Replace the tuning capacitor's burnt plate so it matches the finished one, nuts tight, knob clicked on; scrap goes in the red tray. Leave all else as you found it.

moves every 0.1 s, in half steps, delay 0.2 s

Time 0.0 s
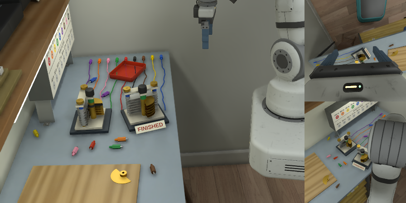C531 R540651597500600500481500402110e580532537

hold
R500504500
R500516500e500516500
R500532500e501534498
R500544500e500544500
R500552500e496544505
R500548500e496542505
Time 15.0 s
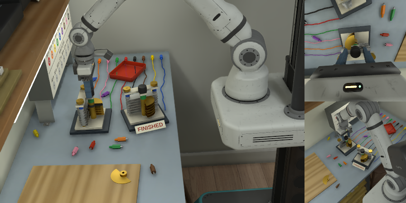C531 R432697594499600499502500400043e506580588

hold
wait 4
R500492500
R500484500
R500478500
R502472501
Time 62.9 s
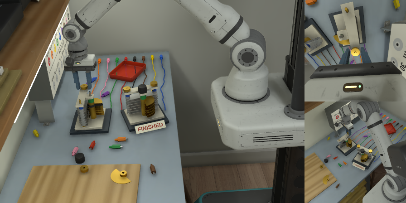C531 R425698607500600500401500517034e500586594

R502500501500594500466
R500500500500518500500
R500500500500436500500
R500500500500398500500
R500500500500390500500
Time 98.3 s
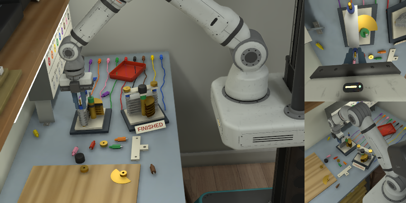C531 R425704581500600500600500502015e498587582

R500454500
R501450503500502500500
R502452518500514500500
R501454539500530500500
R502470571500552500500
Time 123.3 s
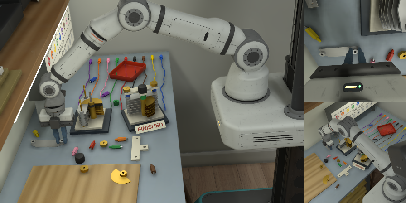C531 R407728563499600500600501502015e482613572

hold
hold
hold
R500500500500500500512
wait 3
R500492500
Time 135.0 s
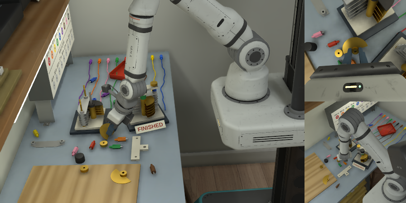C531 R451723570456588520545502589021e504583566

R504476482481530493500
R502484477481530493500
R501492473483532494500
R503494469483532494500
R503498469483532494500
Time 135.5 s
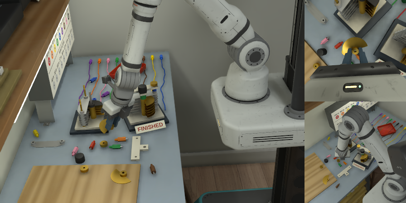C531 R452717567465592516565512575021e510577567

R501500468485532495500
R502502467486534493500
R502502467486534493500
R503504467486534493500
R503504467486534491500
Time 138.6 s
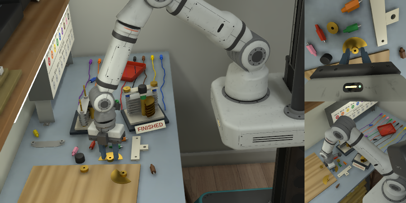C531 R454727536500600499597500476033e501589555

R466428554500544500500
R458434563501554498500
R458438570501558498500
R458440570500558500500
R456442569502558501500
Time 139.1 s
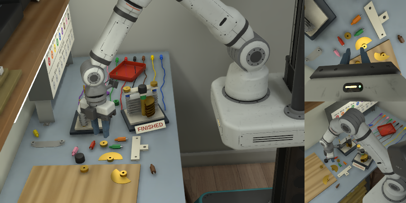C531 R446708548500600499584500445030e507580565

R453446572502560501500
R452452574500564500500
R454462575500564500500
R454478573501562498500
R461494560500550500500
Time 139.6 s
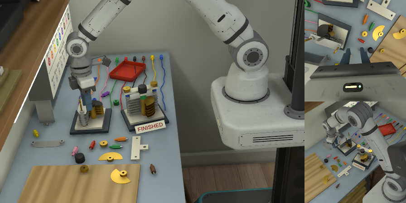C531 R434693567499600500540500408030e508578576

R476508538502532501500
R489510517502516501500
R496506505
hold
hold
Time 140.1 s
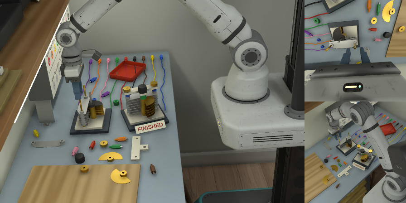C531 R425691581500600500502500400030e504582582

hold
R500512500
R500528500
R500540500
R500544500
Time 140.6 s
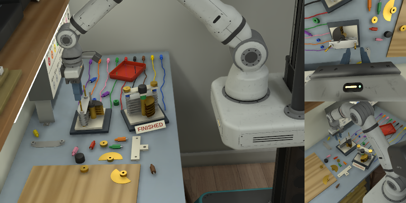C531 R425693581500600500502500400030e503582582

R502546501
R502546501
R500538500
R500530500
R503516499
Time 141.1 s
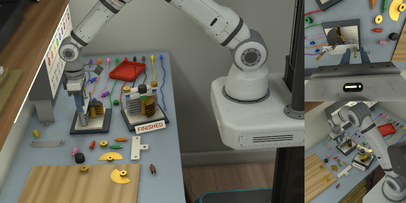C531 R425706581500600500502500400030e498587582

hold
R500498500
R500498500499500502493
hold
R500500500500500500500
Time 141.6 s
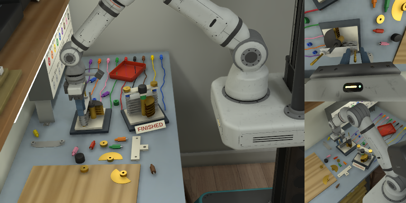C531 R425709581499600500502500400030e497589582

R500500500500500500493
R500500500
R500498500500500500494
hold
hold
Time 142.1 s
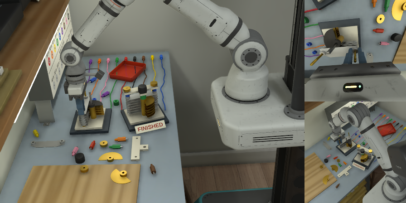C531 R425709581499600500502500400016e497589582

hold
R502500501500500500494
R502500501500500500504
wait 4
R500484500
R500468500
R500456500
R500452500
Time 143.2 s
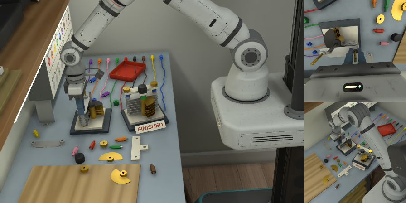C531 R425708581499600500502500400015e497588582

R500452500
R500452500500498500500
R496454492500490500500
R490456481500476500500
R481470465501452498500
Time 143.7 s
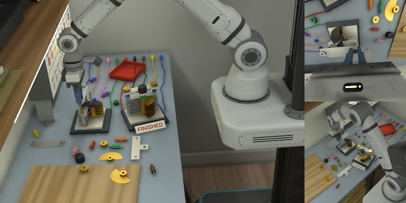C531 R425695581499600500503500400015e502583582

R473484452500432500500
R467494443500422500500
R467500443500420500500
R467506443500418500500
R468512442499418502500
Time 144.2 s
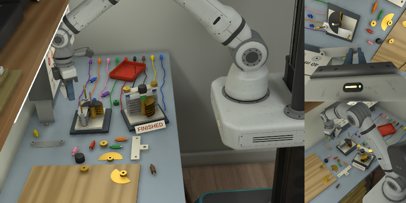C531 R419688571500600500549500413015e501584577

R468522442499418502500
R469536444500422500500
R473562452500432500500
R478582462499446502500
R487594478499466502500
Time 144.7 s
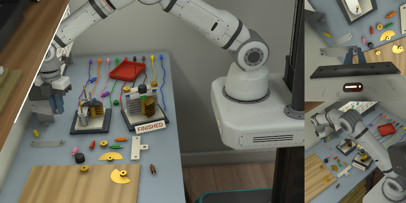C531 R411693555500600500596500472015e494594569

R495594490499482502500
R498584495499492502500
R499570497500496500500
R498558499
R500548500
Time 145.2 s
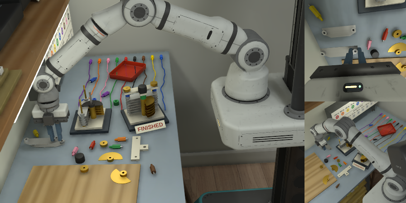C531 R408717549499600499600501501015e485608565

R502532501
R500516500
R500506500
hold
hold
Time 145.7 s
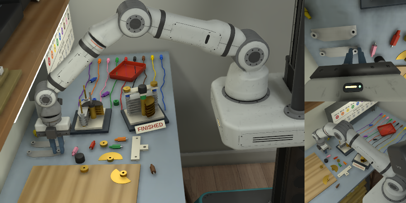C531 R407729549500600500600500502015e482615564

R502500501500500500512
hold
hold
hold
hold
hold
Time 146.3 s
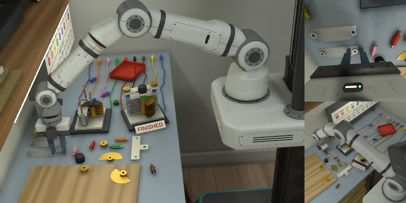C531 R408729549500600499600500502027e482615564

R500490500
R500474500
R504450506500500500509
R510428519
R518418532
R526416546
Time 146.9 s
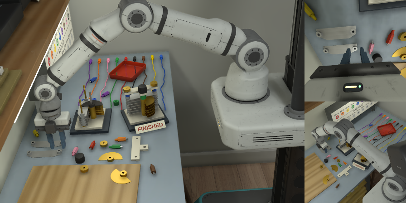C531 R408721550500600500600500502033e484612565

R531418554
R535422562
R537430567
R540440572
R544452578
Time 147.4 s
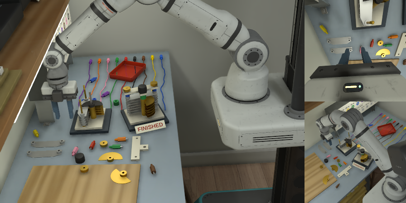C531 R416699564499600499600501502036e494593572

R548466584
R548480585
R545492582
R536504564
R524512540
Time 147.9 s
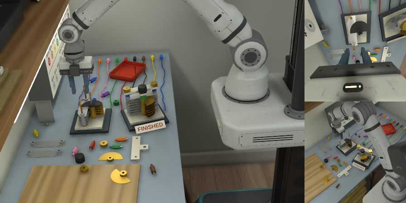C531 R428689586499600499600501502036e505580583

R510512520
R504506508
hold
hold
hold
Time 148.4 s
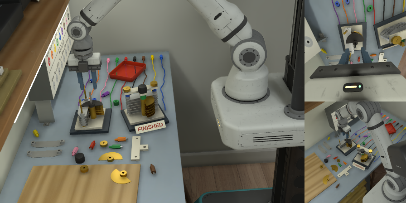C531 R432692594500600499600500502036e508578588

R500514500
R500530500
R500542500
R500548500
R500550500
R500548500
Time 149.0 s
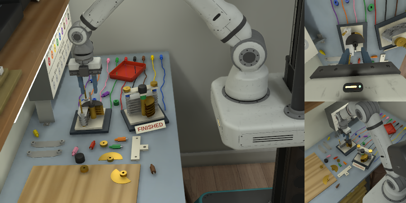C531 R432697594500600500600500502036e505580588

R500542500
R500532500
R500516500
R500504500
hold
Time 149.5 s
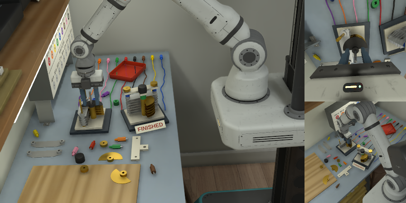C531 R432709594500600500600500502036e500586589

R502500501500500500494
hold
R500498500500500500494
R500498500500500500494
hold
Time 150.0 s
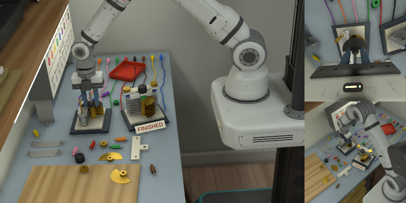C531 R432710594500600500600500502029e499586589

R500500500500500500494
hold
R500500500500500500494
hold
R500500500500500500494
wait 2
R500484500
R500468500
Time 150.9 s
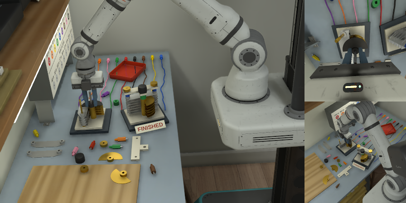C531 R432710594500600500600500502021e499586589

R500456500
R500452500
R500450500
R500450500
R502450505
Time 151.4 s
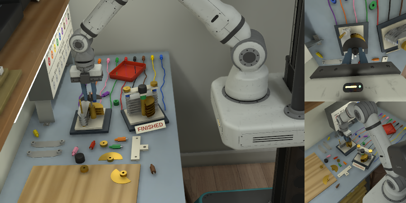C531 R432702594500600500600500502021e503582588

R505452517
R512464549
R523480578
R527494597
R529504602
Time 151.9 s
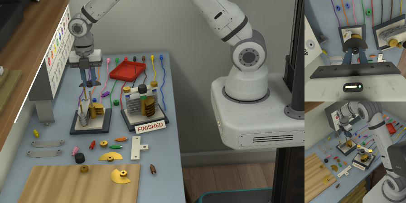C531 R433689599500600500600500502021e510577590

R529514602
R527518601
R528522599
R528524599
R528528598
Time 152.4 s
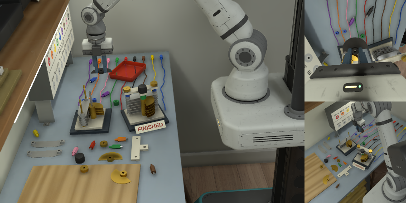C531 R440691627500600499600500502021e512577603

R527530597
R527532597
R527532597
R526532599
R527532597
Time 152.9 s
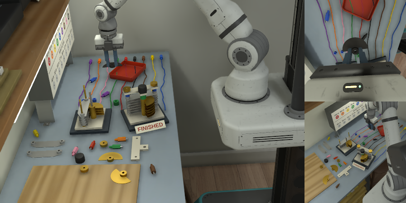C531 R448699654500600499600500502021e512583617

R527532597
R526534592
R523538578
R518540562
R510536538
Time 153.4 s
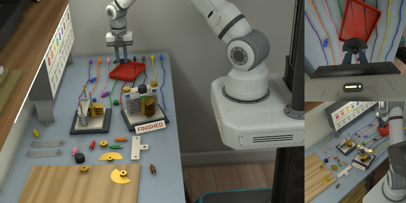C531 R455708680500600499600500502021e512593633

R505530517
R501518504
hold
hold
hold
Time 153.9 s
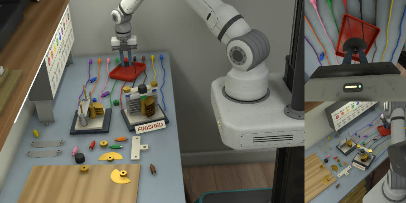C531 R457717690500600500600500502021e511601640

hold
R502518501
R502536501
R502542501
R502536501
R500520500502500501500
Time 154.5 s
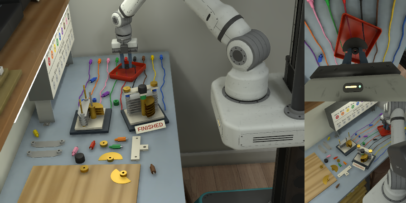C531 R457721690500600500600500502021e510603641

R500506500
R501498498
hold
R500500500
R500504500
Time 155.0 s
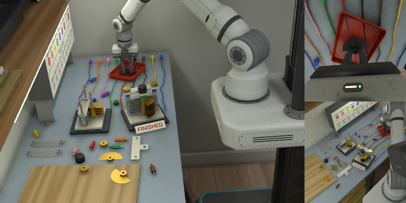C531 R457726690500600500600500502021e509605642

R500508500
R500508500
R500508500
R500508500
R500500500
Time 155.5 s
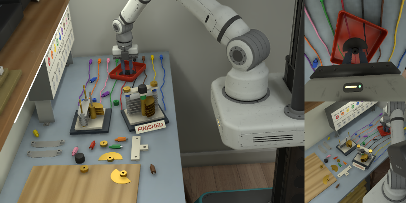C531 R457728690500600500600500502021e509606642

hold
hold
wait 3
R502500501500500500512
hold
hold
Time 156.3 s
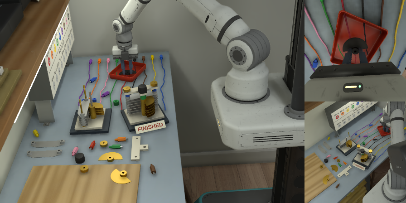C531 R457728690500600500600500502021e509606642

hold
R500494500
R500476500
R500454494500498500503
R501430479500494500500
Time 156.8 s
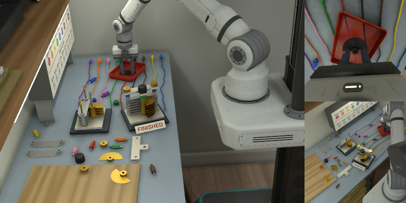C531 R458727690500600500600500502033e509606642

R502420458500488500500
R504430431500478500500
R504444408498472499500
R505456400498470499500
R505460398500468500500
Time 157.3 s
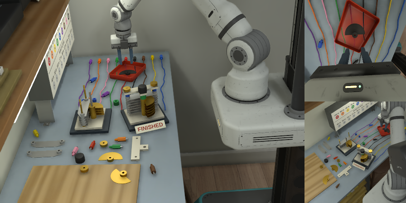C531 R458709678499600501599500515036e513592634

R506462396500468500500
R507462394498468499500
R506462396498468499500
R506462396498470499500
R504464395498470499500
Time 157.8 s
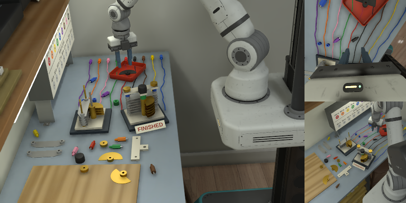C531 R460698650499600500590500543036e519577616

R504466395498468499500
R504472395498466499500
R507478394500468500500
R505484391500468500500
R506490389498466499500
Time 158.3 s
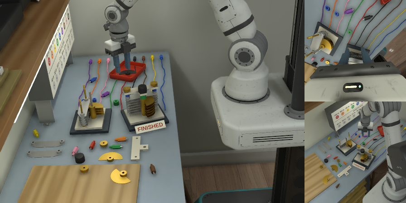C531 R461689621500600500573500568036e526568600

R505496391498466499500
R503500391498468499500
R504506389498468499500
R503512391500466500500
R505520393499466502500
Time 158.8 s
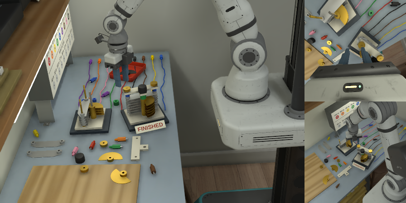C531 R463688591500600500548500588036e530564587

R505526393497468501500
R503534397498468499500
R503540399498470499500
R503542399498470499500
R503544397500470500500
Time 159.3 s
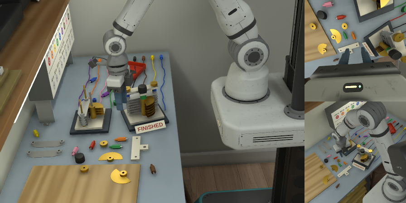C531 R465694561500600500519500598036e527565574

R503544397500470500500
R503544399497468501500
R504544401497468501500
R503544403498470499500
R503544410500474500500
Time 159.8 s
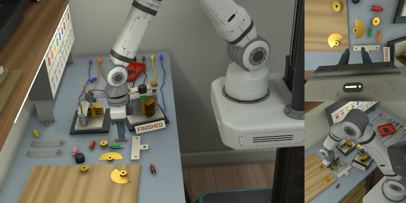C531 R466706533500600500489500599036e519573559

R502544424500478500500
R503538452498486499500
R500528477498492499500
R500514494
hold
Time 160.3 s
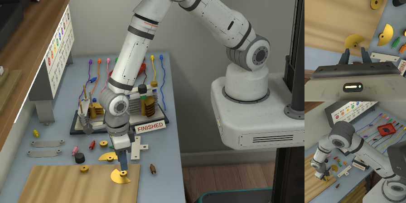C531 R467718514500600500470500595036e513583544

R500500500
hold
R499504502
R499518504499502502500
R498530506
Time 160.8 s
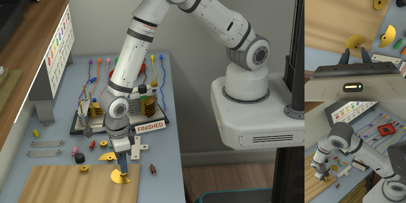C531 R467719513500600500469500595036e513584543

R499534504
R499528502
R502516501
R500504500
hold
